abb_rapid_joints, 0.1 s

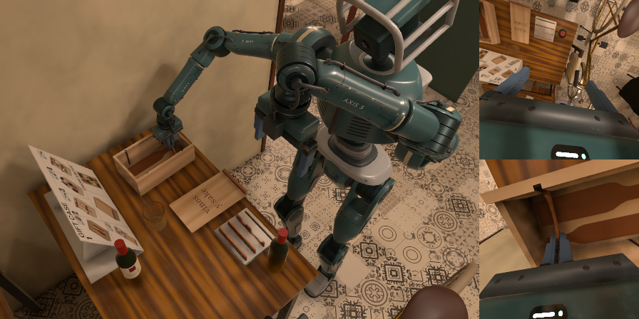R joints 58 69 -98 68 -86 51 -94, 389 -536 804, 0 0 -100, 100 5 0, 5. L joints 135 8 -103 48 128 -115 44, 475 78 1420, 0 0 -100, 0 100 0, 110. Torso joints 499. Base. Camera 873 384 2025, -42 -45 -79, -76 65 4
T_ROB_R: MoveAbsJ [57.8,68.8,-98.1,67.8,-85.8,50.6,-94.4], vmax, fine, tool0;
T_ROB_R: g_MoveTo 5.2;
T_ROB_L: MoveAbsJ [135.0,7.9,-102.6,48.2,128.3,-115.0,44.0], vmax, fine, tool0;
T_ROB_L: g_MoveTo 110.0;
Set_torso [499.4];
Set_base [0.0,0.0,0.0];

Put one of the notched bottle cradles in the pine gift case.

T_ROB_R: MoveAbsJ [55.7,66.6,-98.0,64.9,-84.9,48.6,-95.5], vmax, fine, tool0;
T_ROB_R: g_MoveTo 0.5;
T_ROB_L: MoveAbsJ [135.0,7.9,-102.6,48.3,128.3,-115.0,44.0], vmax, fine, tool0;
Set_base [-0.2,0.1,0.0];
